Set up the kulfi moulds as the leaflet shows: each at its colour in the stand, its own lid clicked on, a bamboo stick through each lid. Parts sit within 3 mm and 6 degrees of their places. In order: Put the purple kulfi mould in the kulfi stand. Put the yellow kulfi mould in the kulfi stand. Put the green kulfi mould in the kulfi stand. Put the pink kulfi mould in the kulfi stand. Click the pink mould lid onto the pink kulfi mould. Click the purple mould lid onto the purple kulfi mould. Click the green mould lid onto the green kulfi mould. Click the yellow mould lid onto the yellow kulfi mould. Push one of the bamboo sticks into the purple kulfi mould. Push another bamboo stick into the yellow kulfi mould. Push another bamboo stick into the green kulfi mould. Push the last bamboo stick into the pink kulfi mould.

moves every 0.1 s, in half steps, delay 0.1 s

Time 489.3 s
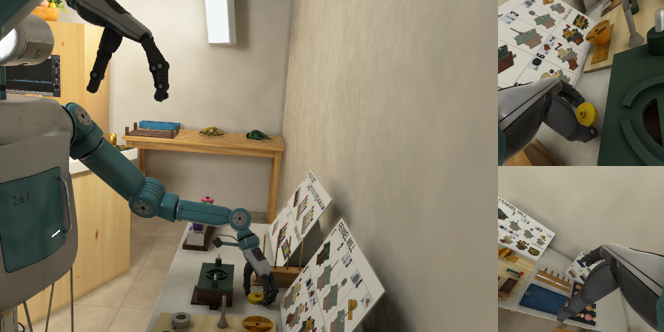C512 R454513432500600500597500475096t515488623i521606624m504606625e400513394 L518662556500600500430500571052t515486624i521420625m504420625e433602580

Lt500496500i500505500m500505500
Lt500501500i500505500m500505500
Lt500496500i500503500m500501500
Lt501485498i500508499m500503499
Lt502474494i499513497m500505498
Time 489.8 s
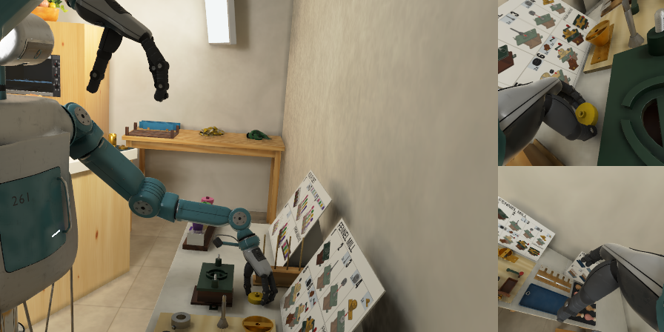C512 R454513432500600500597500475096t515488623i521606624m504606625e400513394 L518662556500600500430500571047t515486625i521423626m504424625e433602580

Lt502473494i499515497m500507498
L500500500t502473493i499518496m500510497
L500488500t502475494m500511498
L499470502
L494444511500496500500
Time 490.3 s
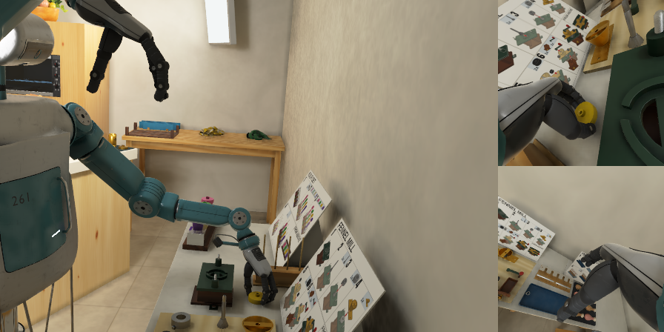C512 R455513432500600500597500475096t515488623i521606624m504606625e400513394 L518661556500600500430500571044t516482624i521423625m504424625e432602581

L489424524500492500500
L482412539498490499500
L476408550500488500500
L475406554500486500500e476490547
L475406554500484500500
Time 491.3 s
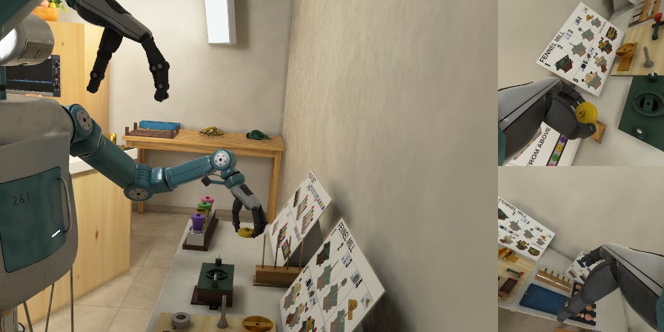C512 R455513432500600500597500475096t515488623i521606624m504606625e400513394 L505619583501600499414501551044t516482624i521423625m503424625e418596607

L454482598502474501500
L454490601499474502500
L454494601499472502500e448504521
L452496600502472501500
L452496600502472501500
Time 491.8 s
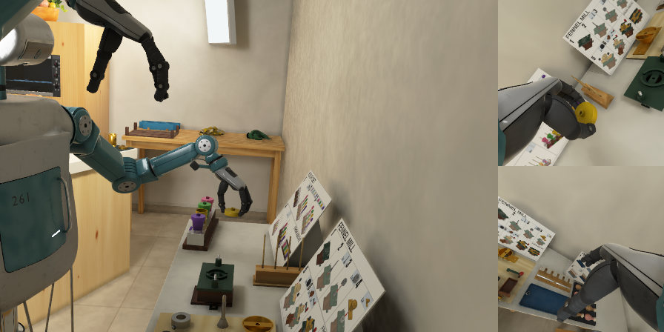C512 R454513432500600500597500475096t515488623i521606624m504606625e400513394 L494615606501600499405501531044t515482624i521423625m503424625e406595614

L452496600502472501500
L452498600502474501500
L453502603502474501500
L454508601502472501500
L454518598502472501500
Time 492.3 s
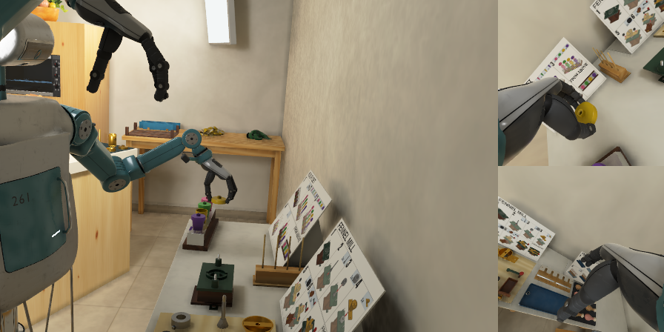C512 R454513432500600500597500475096t515488623i521606624m504606625e400513394 L481614633501600500400501507044t515482624i521423625m503424625e396595617

L455530597502474501500
L456542592502476501500
L458550586502476501500
L466548573503480500500
L474540556501484498500
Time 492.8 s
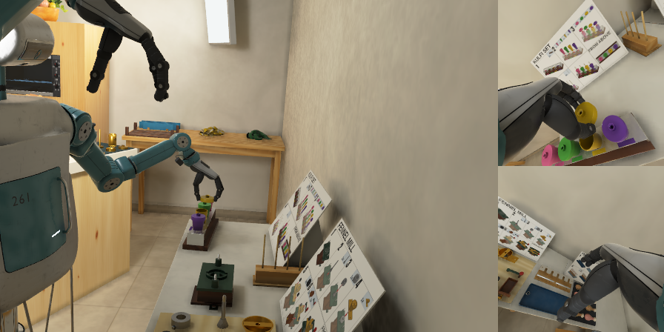C512 R454513432500600500597500475096t515488623i521606624m504606625e400513394 L469624660500600500402500481044t515482624i521423625m503424625e390596617

L482528539502490501500
L489520524502492501500
L496510512
hold
hold
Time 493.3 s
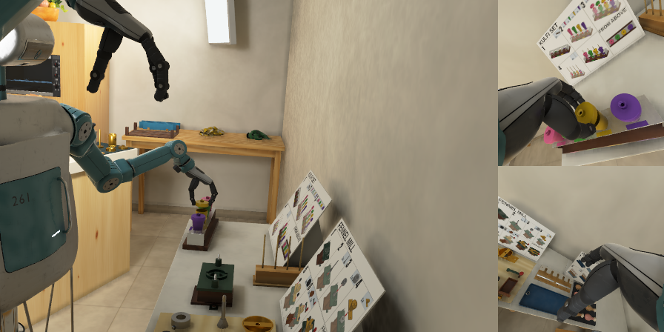C512 R455513432500600500597500475096t515488623i521606624m504606625e400513394 L465630667500600500403500474044t515482624i521423625m503424625e390596617

hold
L500500500
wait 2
L500510500
L500520500
L500524500497500500500
L500520500
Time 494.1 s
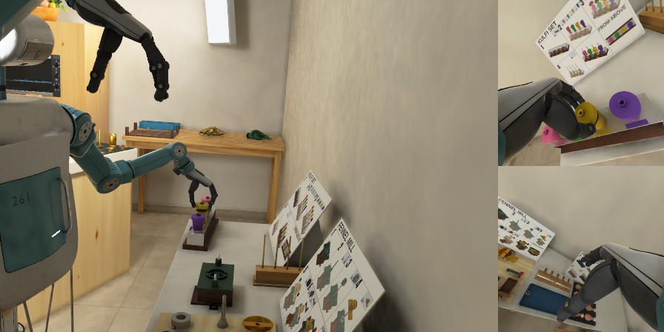C512 R455513432500600500597500475096t515488623i521606624m504606625e400513394 L465633667500600500403500474044t515482624i521423625m503424625e390597616

L500516500
L500516500
L501514498t501474494m501511497
L501514498
L500514500
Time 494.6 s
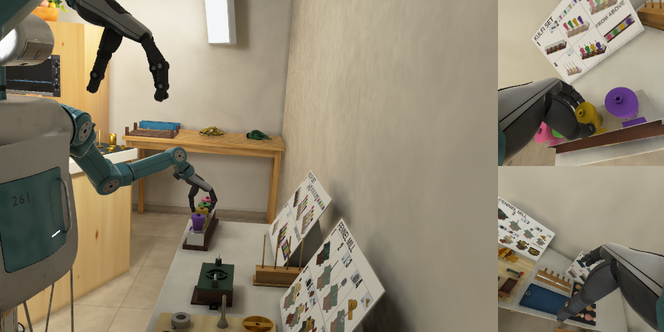C512 R455513432500600500597500475096t515488623i521606624m504606625e400513394 L466637667500600499403500474044t515482624i521423625m504424625e390598616

L497516500
L497518500
L498518499
L498510499
L496504499
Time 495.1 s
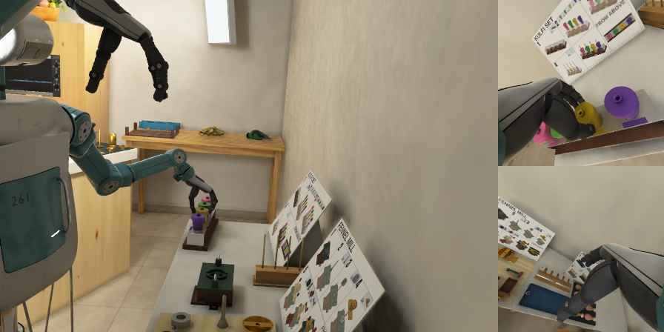C512 R454513432500600500597500475096t515488623i521606624m504606625e400513394 L466637667501600500403501474044t514483624i521424625m504424625e390598615

L497502500
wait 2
Lt502480496i499513498m501507498
Lt500493499i500504499m500503499
Lt500501500i500499500m500499500
Lt500501500i500499500m500499500
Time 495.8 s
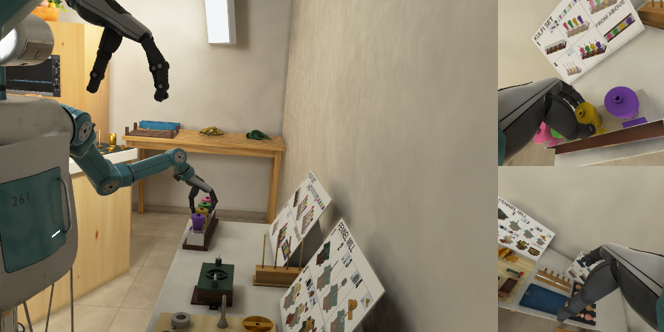C512 R454513432500600500597500475096t515488623i521606624m504606625e400513394 L466637667501600499403500474045t514483624i521423625m504424625e390598615

Lt500502500i500498500m500498500
Lt500502500i500498500m500498500
Lt500506500i500494500m500494500
L500500500t501505500i500494500
Li500497500
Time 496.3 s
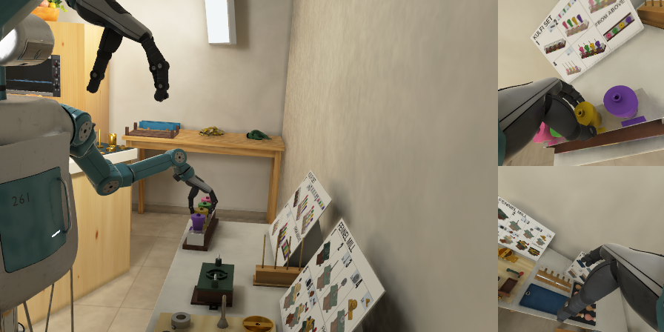C512 R455513432500600500597500475096t515488623i521606624m504606625e400513394 L465638667500600499403500474054t514488624i521419625m504419625e390598615

Lt501501500
L500498500
L500488500
L500476500
L500468500
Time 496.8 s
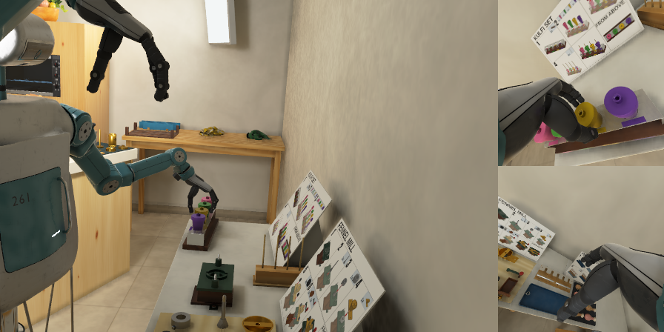C512 R455513432500600500597500475096t515488623i521606624m504606625e400513394 L465636667500600499403500474059t515490624i521417625m504416625e390598616

L502464501
L502470501
L500480500
L500490500
L500496500
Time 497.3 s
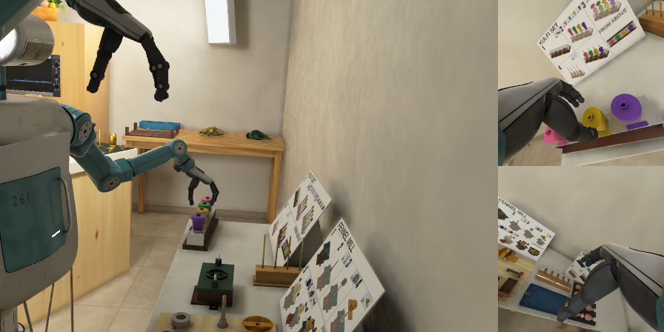C512 R455513432500600500597500475096t515488623i521606624m504606625e400513394 L465629667500600499403500474059t515490624i521417625m504416625e390596617

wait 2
Li500499500m500501500
Lt500505501i499493501m500511497
Lt500513501i496486501m501532479
Lt500519499i495484500m502537461
Lt500517498i495485498m502527456
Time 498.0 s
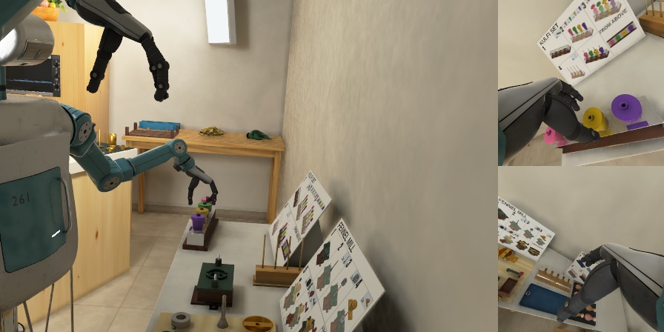C512 R455513432500600500597500475096t515488623i521606624m504606625e400513394 L465629667500600499403500474062t515502625i518404626m505446606e390596617

Li497491498m501511473
hold
Lm500501494
hold
L505496494t500495501i500505501
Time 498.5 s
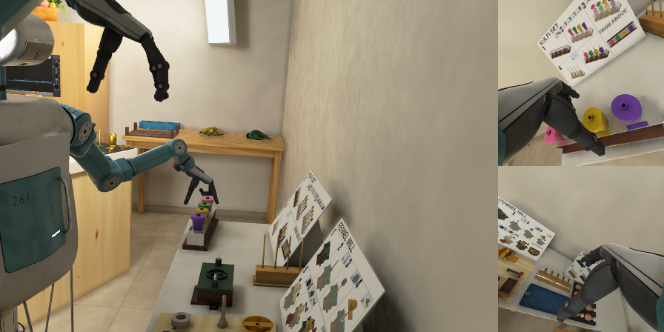C512 R455513432500600500597500475096t515488623i521606624m504606625e400513394 L465629667500600499403500474071t515512623i515396624m506457576e390596617

L512486484t500489501i500511501
L521476470t500487501i500513501
L530464455500498500500t500488499
L536462447501496498500t500489493i500508491
L540464442501494498500t500488486i500510485
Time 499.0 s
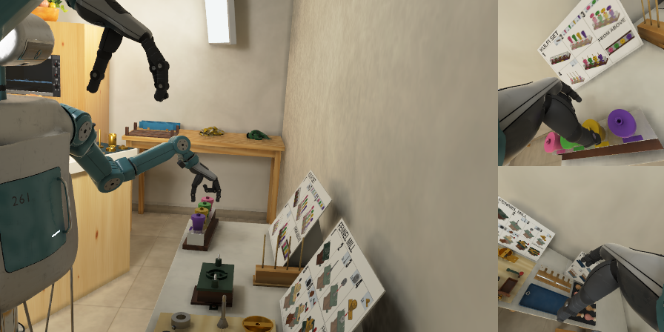C512 R454513432500600500597500475096t515488623i521606624m504606625e400513394 L472622658500600500404500472046t515495623i515412625m506457574e391596617

L541470441500494500500t501489484i501511483
L542472439500492500500t501491488i501509489
L542476439500492497500t501489493i501510495
L542480439500492497500t501490498i501510499
L544484438500492497500t501489499i501512500
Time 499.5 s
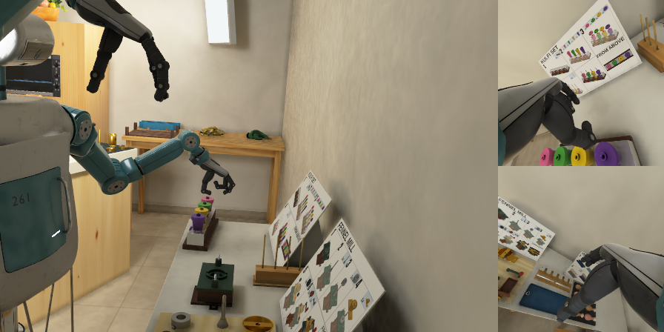C512 R454513432500600500597500475096t515488623i521606624m504606625e400513394 L482615643501600501406501466021t517479606i517429608m506457574e397597615

L545486436501490498500t501492500i501505500
L545492436501488498500i501505500
L545494436501488498500t500497500
L545496436501490496500t499505499i500503499
L545498436501488496500t500499498i501508497m500499498
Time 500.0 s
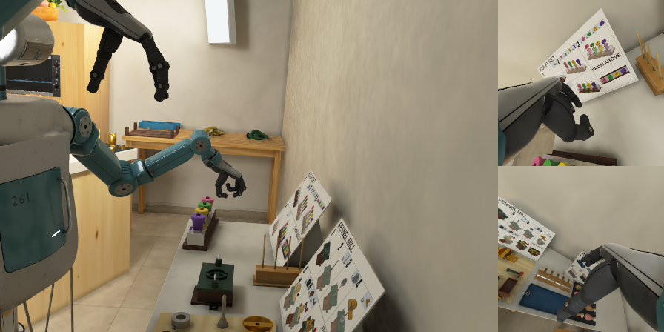C512 R455513432500600500597500475096t515488623i521606624m504606625e400513394 L493613627502600502410503457009t517470607i518436608m506457574e404598612

L545502436500488497500t501499500i500501500m500499500
L545502436501488498500t501497501
L545504436501488498500t500500501i500498501
L543504435501486496500t500499500i500499500m500500501
L543508435501486496500
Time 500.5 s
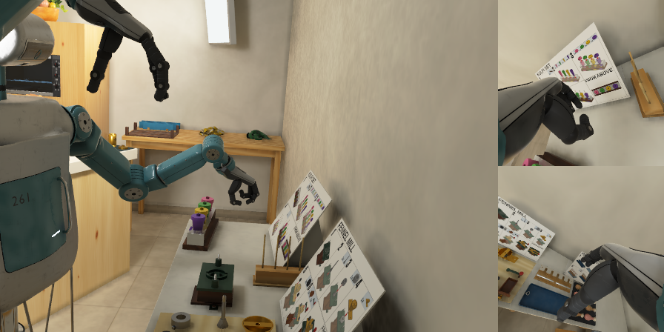C512 R455513432500600500597500475096t515488623i521606624m504606625e400513394 L506613609504600504416506446008t518470606i518438608m506456574e418599603

L544512438502486497500
L544518438501484498500
L544522438501484496500
L540524442501484496500
L533520452502486497500
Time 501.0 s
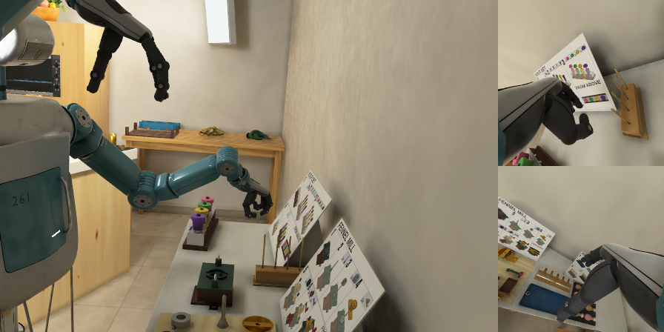C512 R455513432500600500597500475096t515488623i521606624m504606625e400513394 L517618593506600506425509434007t518469606i518438607m506456574e430600589

L524516463501490498500
L517512475501492498500
L510508485
hold
L501500498
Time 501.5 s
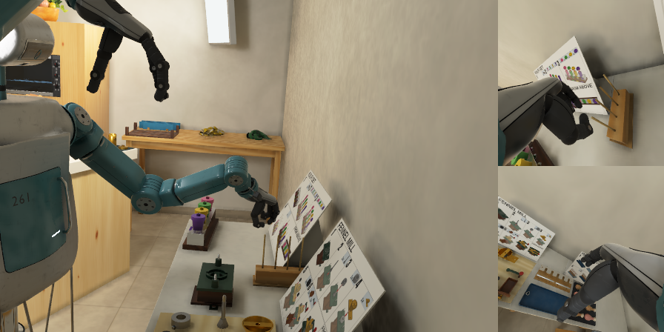C512 R455513432500600500597500475096t515488623i521606624m504606625e400513394 L521621587507599507429510430007t518469606i518438607m506456574e433600583

hold
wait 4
L500508500
L499518502
L499524502498498499500
L500526503
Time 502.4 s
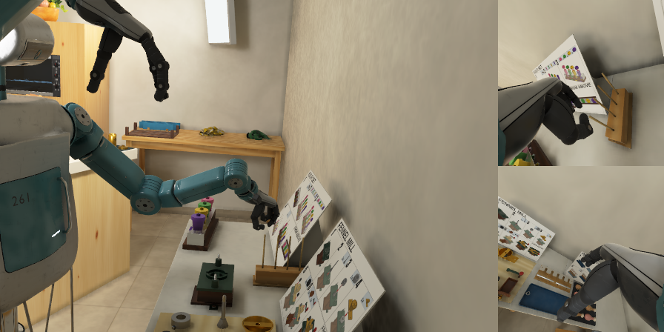C512 R455513432500600500597500475096t515488623i521606624m504606625e400513394 L521624587507599507430510430007t518469606i518438607m506456574e432601583

L502528501
L500528500
L498528499
L500528500
L500522500
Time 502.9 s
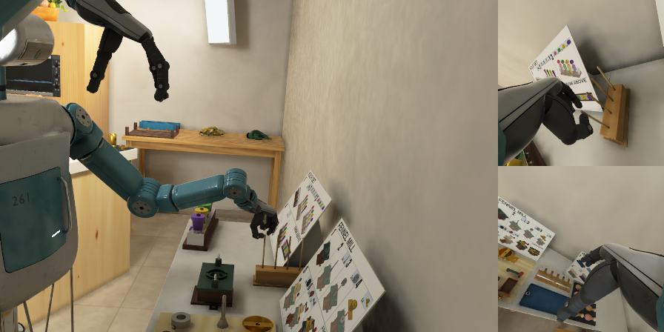C512 R454513432500600500597500475096t515488623i521606624m504606625e400513394 L522631587507600507430510429007t518469606i518438607m506456574e431603582

L500516500
L500508500
hold
hold
Lt500495500i500505500
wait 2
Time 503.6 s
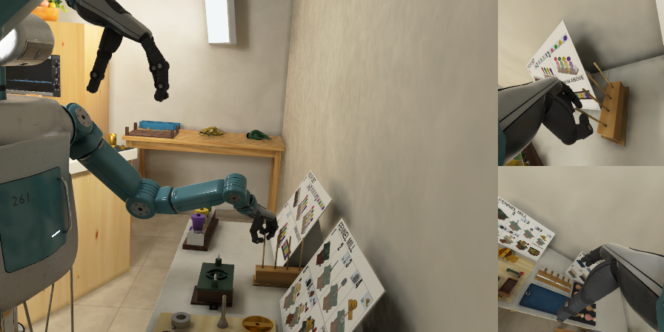C512 R455513432500600500597500475096t515488623i521606624m504606625e400513394 L522633587507600507430510429004t518467606i518440608m506456574e430604582

Li501505500
Lt500499500i501505500
Lt500499500
Lt500498500i500505500
Lt500502500i499500500
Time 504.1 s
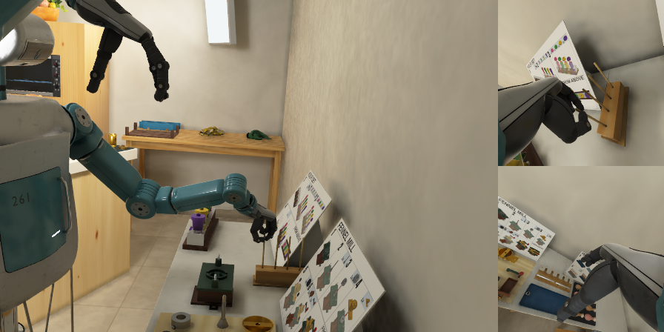C512 R455513432500600500597500475096t515488623i521606624m504606625e400513394 L522633587507599507430510429000t518464606i519446608m506456574e430604582

Lt500500499i500502499m500500499
Lt501498498i501503498m500500497
Li501503498
Lt500496498i500503498m500500497
Lt500496499m500500497
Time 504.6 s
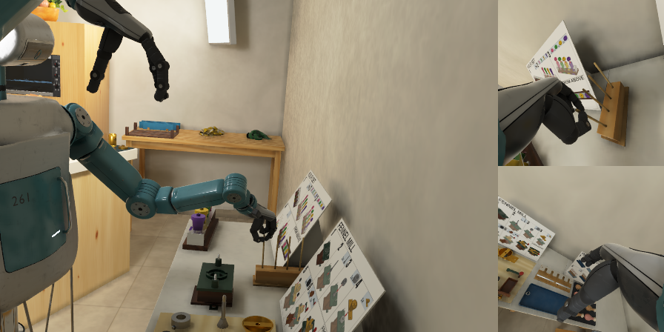C512 R455513432500600500597500475096t515488623i521606624m504606625e400513394 L522633587507599507430510429000t518464606i519448607m506456571e430604582

Lt500497499i500502499m500500497
Lt500498500m500500497
L500498500m500500497
L500488500
L500472500m500500499
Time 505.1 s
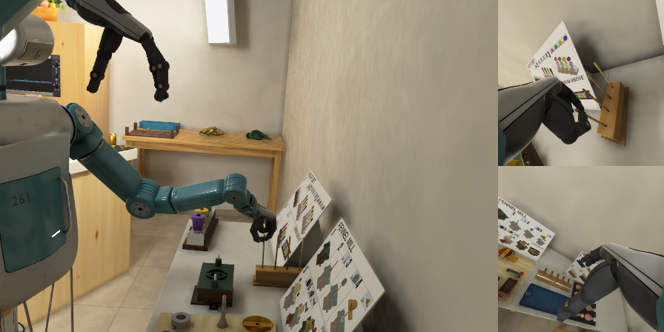C512 R455513432500600500597500475096t515488623i521606624m504606625e400513394 L522633587507600507430510429000t518463606i519448607m506456567e430604582

L500454500
L496442505500502500500
L481440521500508500500
L464444540500514500500
L444458562500520500500
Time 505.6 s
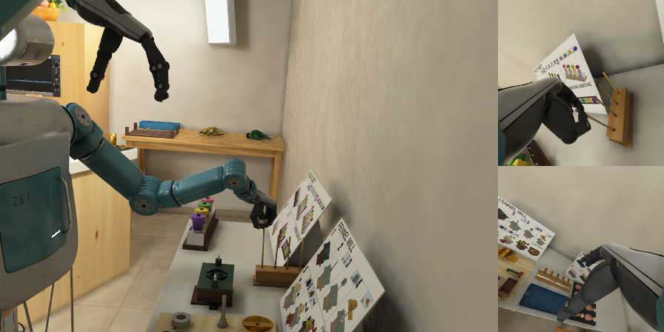C512 R455513432500600500597500475096t515488623i521606624m504606625e400513394 L520621588508599507428510431000t518463606i519448607m506456566e431602585

L434468575500526500500t500497499
L427472580499528502500t500497498i500503498m500500499e422492586
L427472580499530502500t501496498i501504498m500499498
L429474581502530501500
L430472580502528501500t501495498m500499498
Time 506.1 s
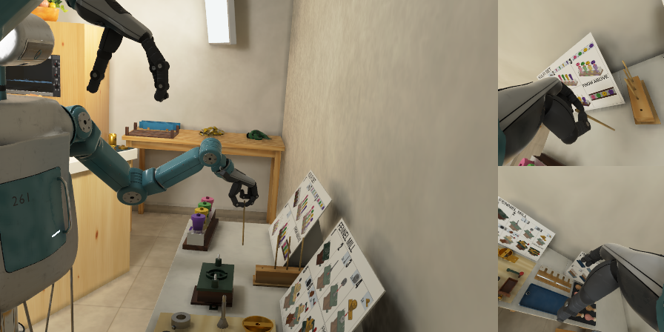C512 R455513432500600500597500475096t515488623i521606624m504606625e400513394 L501611609510599504413510452000t518463606i519448607m506456565e409600608

L430472580502528501500m500500498
L429472581500528500500i500505498
L428474583499528502500m500500499
L429474581500528503500
L429474581502528501500
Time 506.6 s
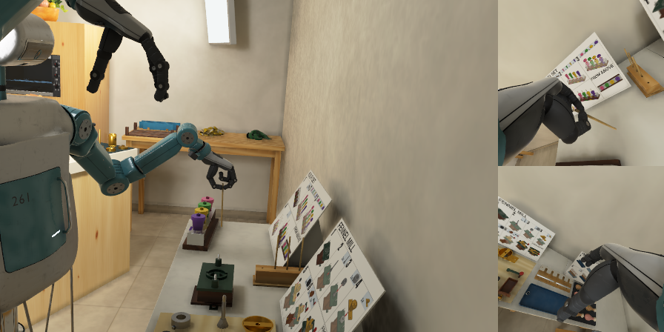C512 R454513432500600500597500475096t515488623i521606624m504606625e400513394 L484605628511599502404511474000t518463606i519448608m506455563e395598615

L431474578502528501500
L440478567502524501500
L453482554502518501500
L468488538500512503500
L479492524499508502500
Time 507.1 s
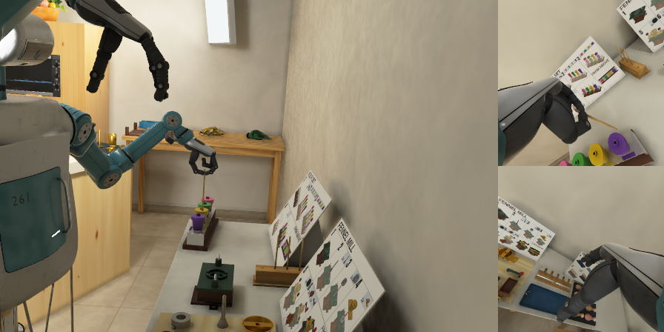C512 R454513432500600500597500475096t515488623i521606624m504606625e400513394 L467598648511599500401511497000t518463606i519448608m506455563e388593620

L489496511500506500500
Lt500496498i501504497
L500500500t500498499i501502498m500500501
Lm500501503
hold
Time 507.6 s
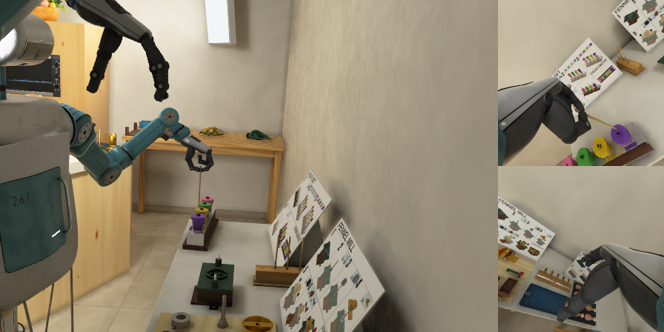C512 R454513432500600500597500475096t515488623i521606624m504606625e400513394 L465597650511599500401511501000t518463606i519448608m506455563e388592620

Lm500501503
hold
hold
L501512498507498501500
L501522498512498501500
